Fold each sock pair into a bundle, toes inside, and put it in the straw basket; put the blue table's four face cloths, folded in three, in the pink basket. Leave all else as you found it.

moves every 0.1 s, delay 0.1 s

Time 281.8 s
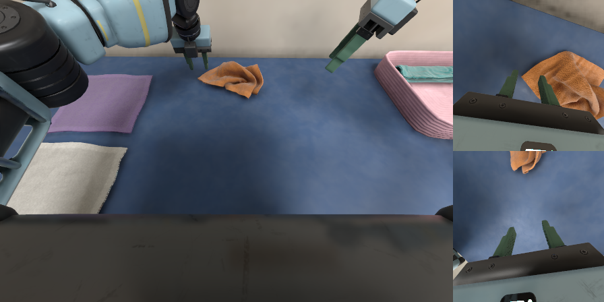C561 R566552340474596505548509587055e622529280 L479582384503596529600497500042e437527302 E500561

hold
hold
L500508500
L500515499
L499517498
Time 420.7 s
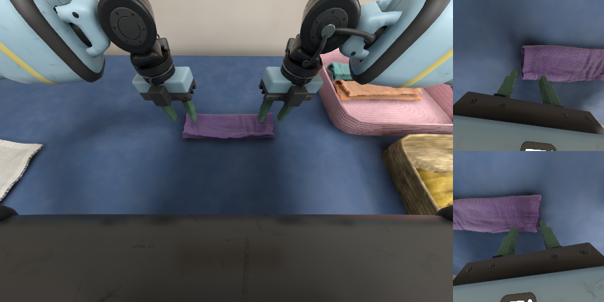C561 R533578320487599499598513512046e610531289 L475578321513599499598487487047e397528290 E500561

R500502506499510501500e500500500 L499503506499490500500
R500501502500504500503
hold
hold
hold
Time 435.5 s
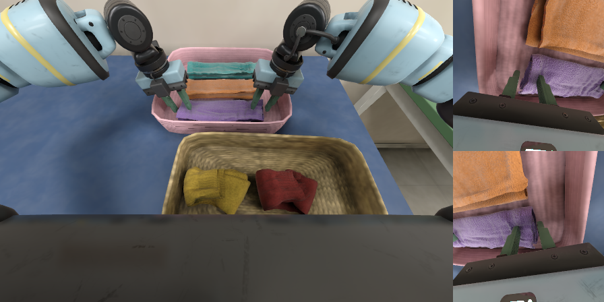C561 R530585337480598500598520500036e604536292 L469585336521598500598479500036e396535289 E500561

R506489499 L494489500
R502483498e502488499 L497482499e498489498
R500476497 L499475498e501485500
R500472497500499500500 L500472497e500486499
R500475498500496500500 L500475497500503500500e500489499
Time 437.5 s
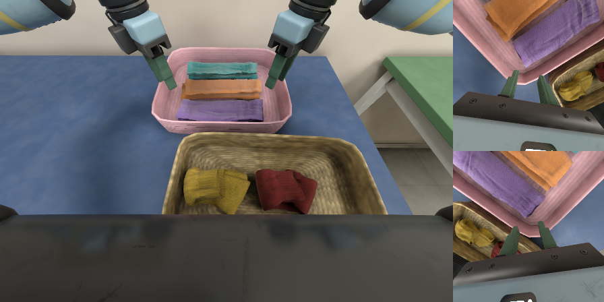C561 R533558331488599496564511576039e602523292 L468558331512599497565490424039e399522290 E500561

R498495496502482499500 L503495496502518502500
R499496496502483498500 L504495496503517502500
R499496496503483498500 L504496496503518501500e502495500
R498496496503482499500 L504497496502518501500
R498497496502482499500 L504497496502518502500
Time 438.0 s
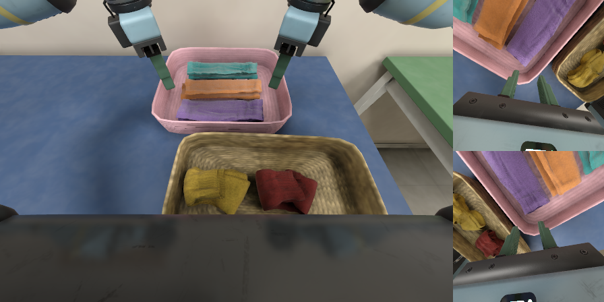C561 R532555329492600498535505593039e601522293 L470555328509600498536495407039e401521291 E500561

R498498496502482498500 L505498496502518502500
R497499495502482498500e498496500 L505499496503518501500
R497499495502483499500 L505499496502516501500
R499500497501490499500 L503499497501510501500
hold
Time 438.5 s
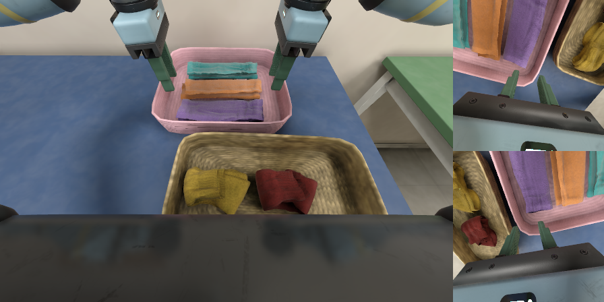C561 R531554326495600499503501600039e600521293 L473554326506600500504499400039e403520292 E500561

R500500500500500500500
hold
R500500500
hold
B500502500
B500504500
B500506501
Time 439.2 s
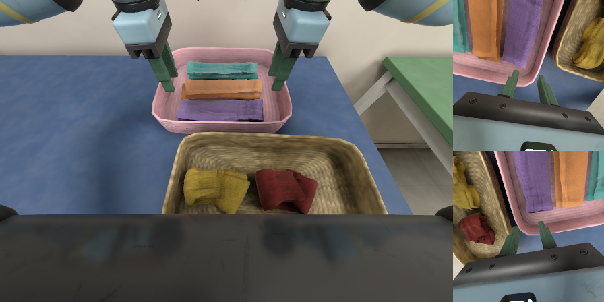C561 R531554326495600500500500600039e599521293 L473554326505600500501500400039e403520292 E500561

B500507501
B500509501
B500510501
B500512501
B500514501
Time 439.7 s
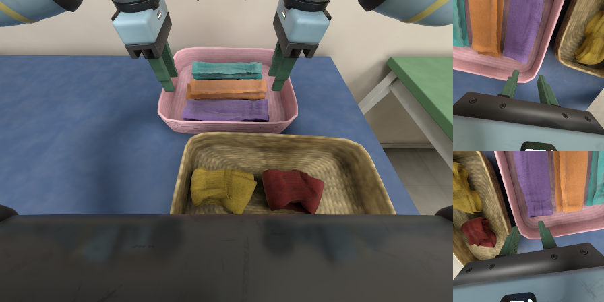C561 R531554326495600500500500600039e599521293 L473554326505600500501500400039e403520292 E500561

B499515502
B499516502
B500518502
B500519502
B500521502
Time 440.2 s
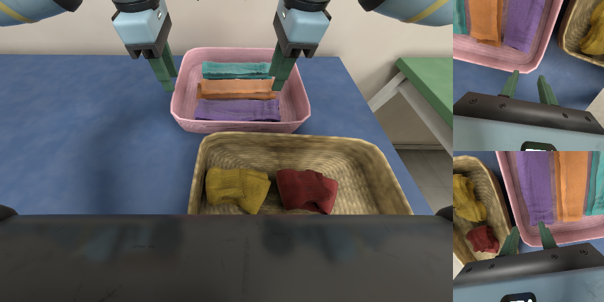C561 R531554326495600500500500600039e599521293 L473554326505600500501500400039e403520292 E500561

B500522502
B500524502
B499525503
B499526503
B500527503
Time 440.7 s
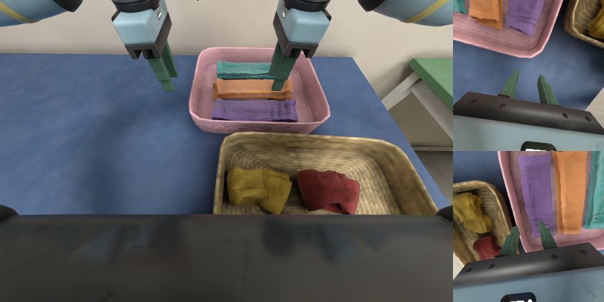C561 R531554326495600500500500600039e599521293 L473554326505600500501500400039e403520292 E500561

B500528503
B500530503
B499531503
B499532503
B499533503
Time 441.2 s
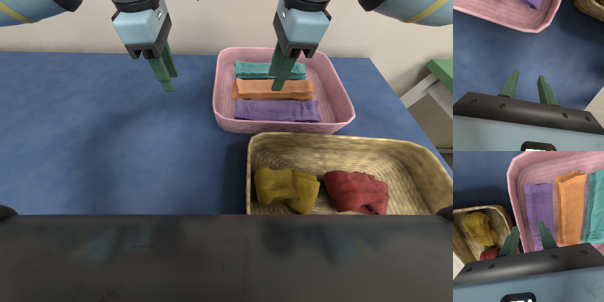C561 R531554326495600500500500600039e599521293 L473554326505600500501500400039e403520292 E500561

B500534503
B500535504
B500535504
B499536504
R500500500 B499537504
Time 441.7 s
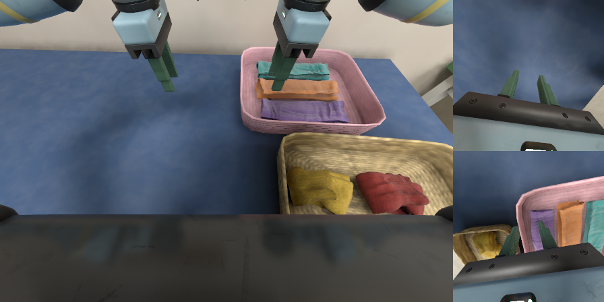C561 R531554326495600500500500600039e600521293 L473554326505600500501500400039e404520292 E500561

B499538504
B499539504
B500539504
B500540504
B499540504
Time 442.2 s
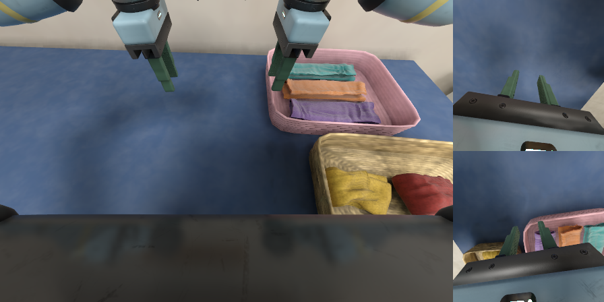C561 R531554326495600500500500600039e599521293 L473554326505600500501500400039e404520292 E500561

B499540504
B499541504
B500541504
B500541504
B499541504
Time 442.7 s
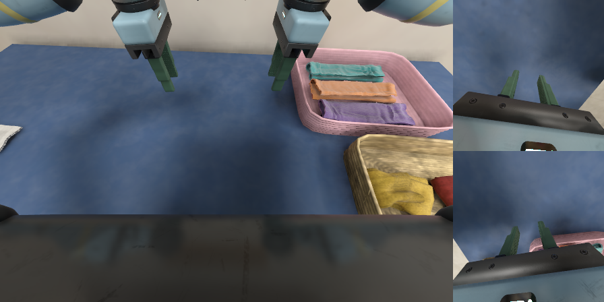C561 R531554326495600500500500600039e599521293 L473554326505600500501500400039e404520292 E500561

B499542504
B499542504
B499541505
B499541505
B500541504
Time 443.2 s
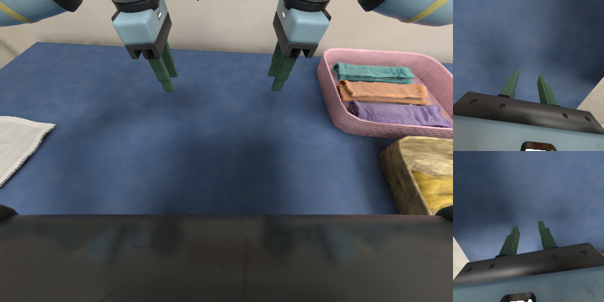C561 R531554326495600500500500600039e600521293 L473554326505600500501500400039e404520292 E500561

B500541504
B499541504
B499540504
B499540504
B500539504
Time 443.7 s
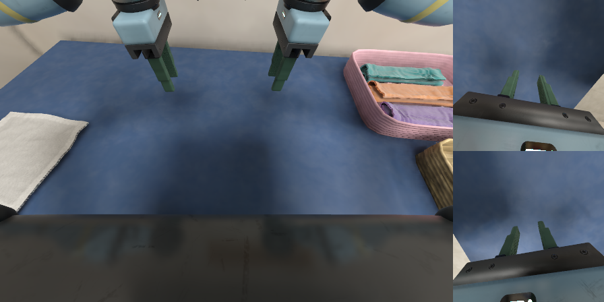C561 R531554326495600500500500600039e600521293 L473554326505600500501500400039e404520292 E500561

B500539504
B499538504
B499538504
B499537504
B500536504
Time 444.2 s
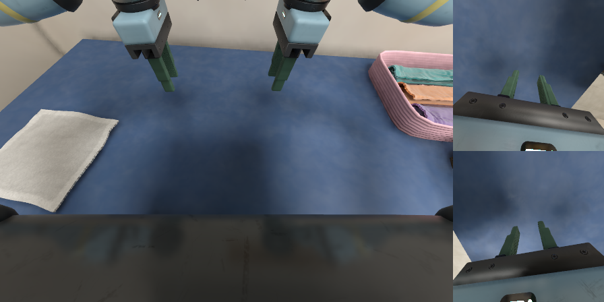C561 R531554326495600500500500600039e599521293 L473554326505600500501500400039e404520292 E500561

B500535503
B500534503
B499533503
B499532504
B499532504
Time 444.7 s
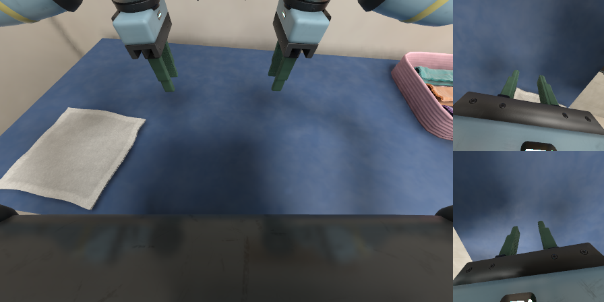C561 R531554326495600500500500600039e599521293 L473554326505600500501500400039e404520292 E500561

B500531503
B500529503
B500527503
B499527503
B499526502
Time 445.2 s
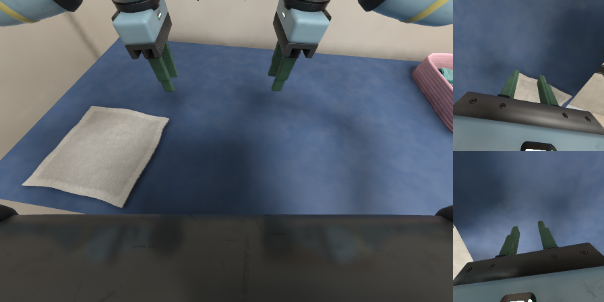C561 R531554326495600500500500600039e599521293 L473554326505600500501500400039e404520292 E500561

B500524502
B500522502
B500521502
B500520502
B500519502
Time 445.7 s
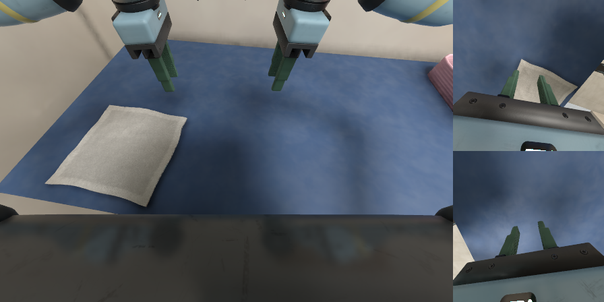C561 R531554326495600500500500600039e599521293 L473554326505600500501500400039e403520292 E500561

B499518502
B499516502
B500514502
B500512501
B500511501
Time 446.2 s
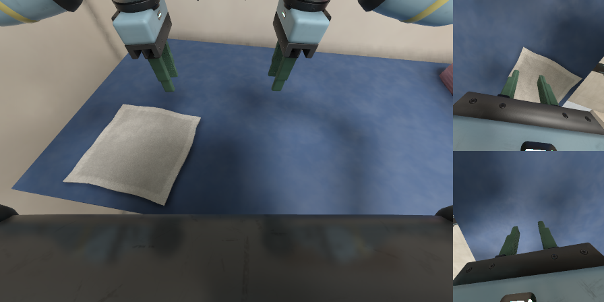C561 R531554326495600500500500600039e600521293 L473554326505600500501500400039e404520292 E500561

B500510501
B500508501
B500506501
B500505500
hold
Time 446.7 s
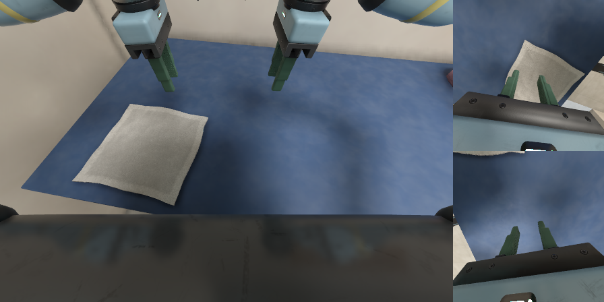C561 R531554326495600500500500600039e600521293 L473554326505600500501500400039e404520292 E500561

hold
hold
R491506501500501500500 L491506504500501500500
R479512502500502499500 L480512508500503501500
R474515503499503499500 L474515510499503501500
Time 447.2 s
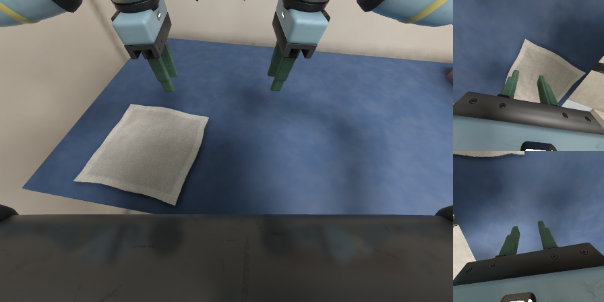C561 R529555326495600500501500600039e598521294 L472555326505600500500500400039e402521292 E500561

R475514503499503500500 L476515510499503501500
R476514503500503500500 L477514510500503501500
R476515503500503499500 L477514510500503501500
R475515503499503499500 L476515509500503501500
R475514503499503500500 L476515510500503501500
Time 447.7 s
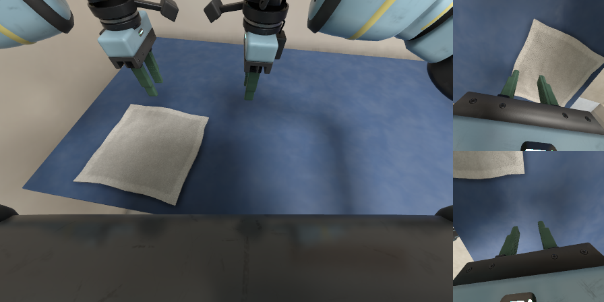C561 R516563328497600499506501600039e587524298 L459563332503600498494499400039e395526289 E500561

R476514503500503500500 L477514510500503501500e488504492
R477514503500503499500 L477513510500503501500
R476514503500503499500 L477513509500503501500
R475514503500503500500 L476515509499503501500
R476515503499503500500 L476515510499503501500
